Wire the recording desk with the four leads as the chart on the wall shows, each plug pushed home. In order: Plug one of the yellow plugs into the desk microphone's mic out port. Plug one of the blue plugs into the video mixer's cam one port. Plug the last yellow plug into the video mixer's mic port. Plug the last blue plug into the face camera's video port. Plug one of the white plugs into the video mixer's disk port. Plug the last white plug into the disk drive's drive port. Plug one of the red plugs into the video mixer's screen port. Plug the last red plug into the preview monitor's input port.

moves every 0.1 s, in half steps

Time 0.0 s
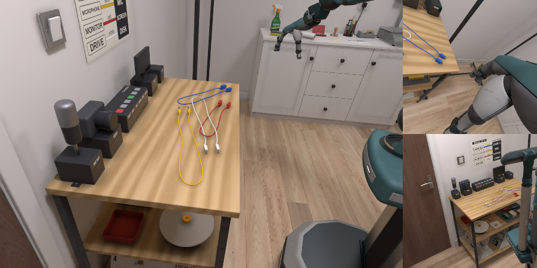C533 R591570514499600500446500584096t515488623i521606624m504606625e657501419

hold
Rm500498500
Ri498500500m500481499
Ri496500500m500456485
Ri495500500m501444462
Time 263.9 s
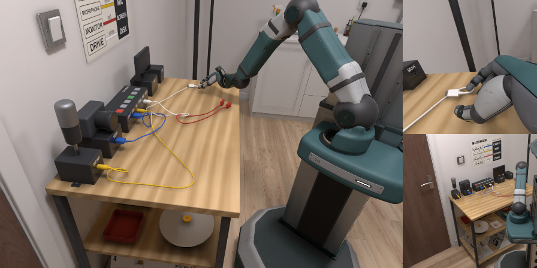C533 R506622545418554518516492598019t515523624i515571625m506543574e578528466

R467498538507496493500
R465502542508494491500
R469512532
R475520519502496497500
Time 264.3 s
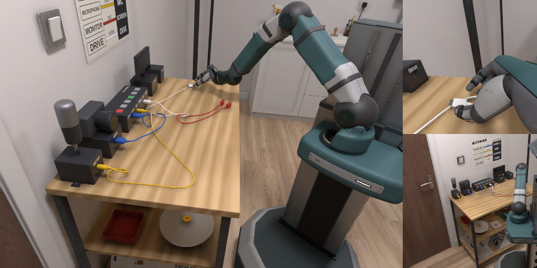C533 R499623553420558517512487598019t515523624i515571625m506543574e575533469

R483524511501498498500
R489522505
R494514501
hold
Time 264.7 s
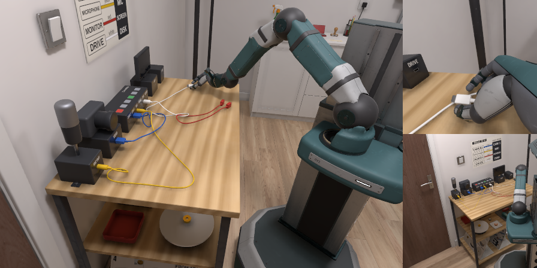C533 R496627554420558517511486598019t516524624i515571625m506543574e573537471

hold
Rt499503500i500497500
hold
Ri500497500
Rt499503500i500497500
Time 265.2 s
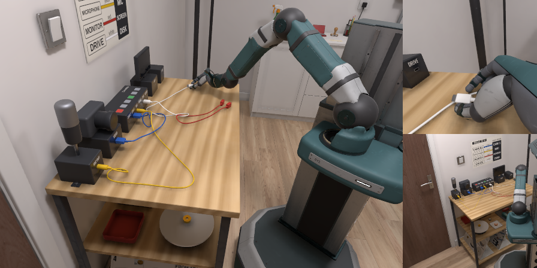C533 R496627554420558517511486598014t517527624i516568625m506543574e572537471

Ri500497500
Rt499503500i500497500
Rt498503500i499497500
Rt498503500i499497500
Rt498503500i500496500
Rt498498500i500496500
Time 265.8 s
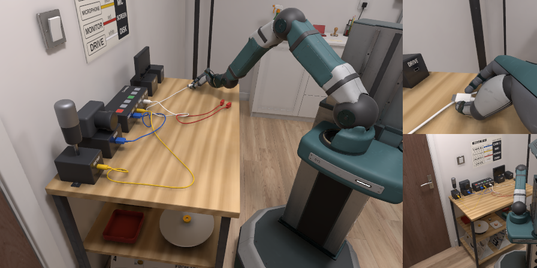C533 R496627554420558517511486598009t517530624i515564625m506543574e572537471

Ri501496500
Ri501496500
Ri501495500
hold
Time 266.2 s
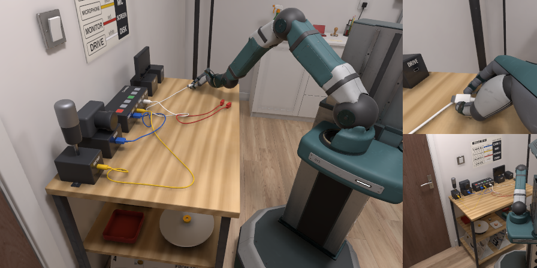C533 R496627554420558517511486598008t516529624i516560626m506544574e572537471

Rt499503500i500498499
Rt499507499i500495498m500500498
Rt500512497i501491496m500500497
hold
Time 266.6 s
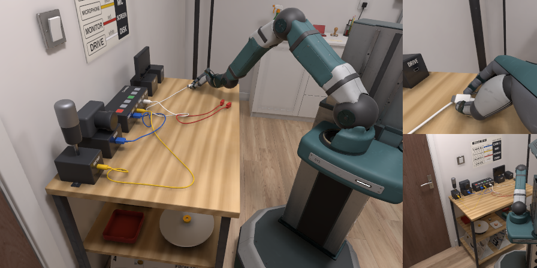C533 R496627554420558517511486598006t516530624i516559625m506544572e572537471

R499498502t499506498i501494498m500500497
R499482502t499505499i501495499m500500497
R496466502m500500497
R486456510m500500497
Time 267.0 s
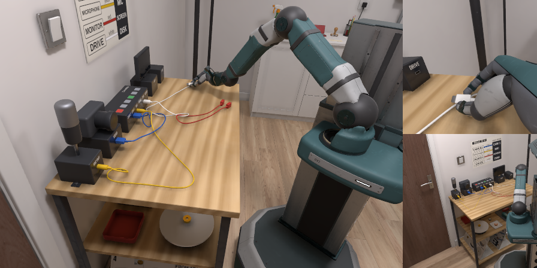C533 R495624554420558517511486598006t516530624i516559625m506544569e573536470

R473458518500498500500m500500497
R467466521
R471476519
R485486512
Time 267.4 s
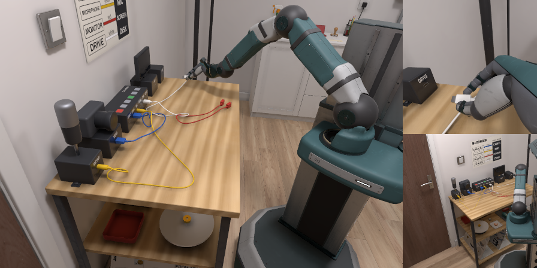C533 R489617558420558516509486599006t515530624i516559625m507544566e573536469

hold
R500498500
hold
R499500502500500500500
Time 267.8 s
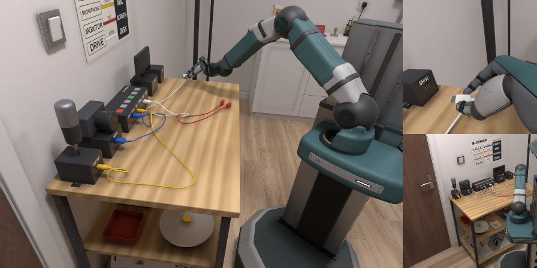C533 R489616558420558516509486599006t515530624i516559625m507544566e572536469

R490500508493502500500
R476502518482504502500
R462502528469508503500
R451502534460512502500t501506498m500500499
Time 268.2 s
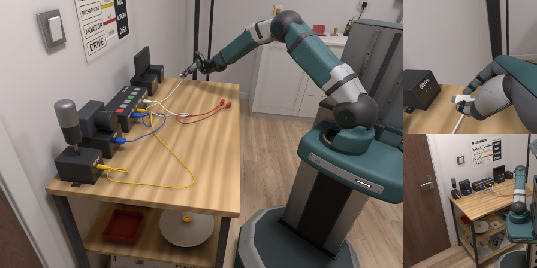C533 R483617563420559510514503599006t515530624i516559625m507544566e570539471

R444500540456516502500t502508498i501493498m500501498
R443502539457518500500t502509498i501492498
R448506528471512500500t501510498i501491497m500501498
R456508516486504500500t501511497i501489496
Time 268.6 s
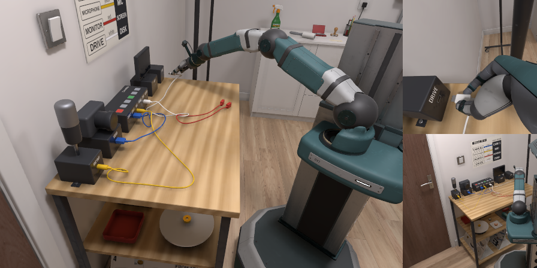C533 R471618569420560501523528593006t517531624i516558625m507545564e564554476

R464506510t501512497i502488496
R472506506500498500500t501512496m500500499
R484504502
Rt501508498i501493498
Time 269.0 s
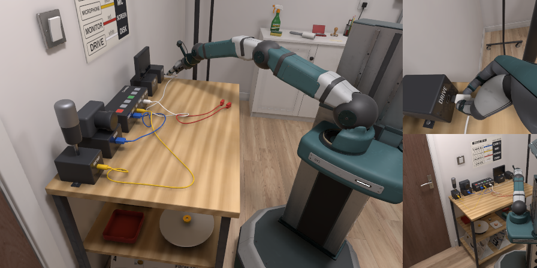C533 R466619570420561500522529593005t517532624i516558625m507545563e561564477

Rt500504499i500496499
Rt499502500i500498499m500500501
Rt498501500i500498499
Rt498499502i499500502m500498511
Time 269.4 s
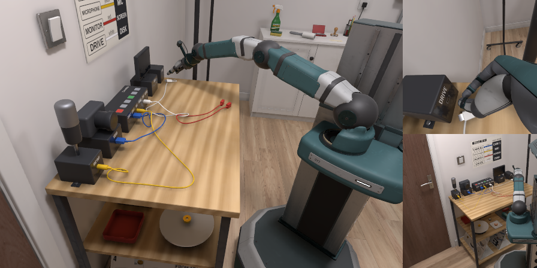C533 R466619570420560500522529593000t516537623i517551623m507545564e561564477

Rt499500501i500502502
Rt500501501i500500501
R502500497504498501500t500490500i499510500
R510502485511494502500t500486500i499517500
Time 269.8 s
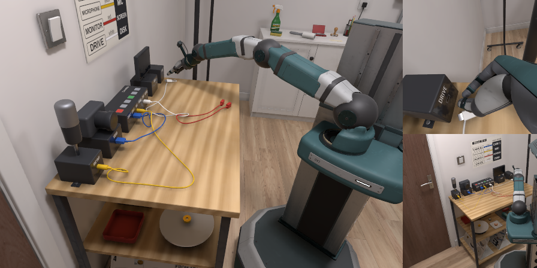C533 R466619569420560501521527594002t515533624i516557625m507543574e561563477

R522504471519490503500
R531506461527488503500i499510500
R534508456531486501500
R534508453533486501500
